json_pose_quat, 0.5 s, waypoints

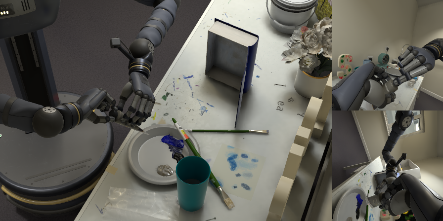R 539 168 220, 12 65 -75, -82 49 29, 5, tips 16 34 123, 15 62 125, 6 45 63, -10 42 56, -22 42 51. L 543 193 198, 49 -71 -51, -86 -28 -43, 28, tips 15 -23 124, 22 -65 125, 4 -66 124, -13 -68 121, -28 -63 109. Camera 1460 -18 1374, -59 22 -78, 35 94 0
{"right": {"position": [0.539, 0.168, 0.220], "rotation": [0.216, -0.420, 0.835, 0.282], "gripper": 0.005, "thumb": [0.016, 0.034, 0.123], "index": [0.015, 0.062, 0.125], "middle": [0.006, 0.045, 0.063], "ring": [-0.010, 0.042, 0.056], "little": [-0.022, 0.042, 0.051]}, "left": {"position": [0.543, 0.193, 0.198], "rotation": [0.110, 0.638, -0.590, 0.482], "gripper": 0.028, "thumb": [0.015, -0.023, 0.124], "index": [0.022, -0.065, 0.125], "middle": [0.004, -0.066, 0.124], "ring": [-0.013, -0.068, 0.121], "little": [-0.028, -0.063, 0.109]}}

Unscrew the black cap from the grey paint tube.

{"right": {"position": [0.539, 0.167, 0.220], "rotation": [0.244, -0.503, 0.787, 0.260], "gripper": 0.000, "thumb": [0.015, 0.053, 0.116], "index": [0.019, 0.041, 0.117], "middle": [0.006, 0.045, 0.062], "ring": [-0.010, 0.043, 0.055], "little": [-0.021, 0.041, 0.051]}, "left": {"position": [0.542, 0.192, 0.198], "rotation": [0.119, 0.635, -0.600, 0.472], "gripper": 0.013, "thumb": [0.015, -0.040, 0.120], "index": [0.021, -0.057, 0.123], "middle": [0.004, -0.060, 0.122], "ring": [-0.012, -0.066, 0.121], "little": [-0.028, -0.064, 0.109]}}
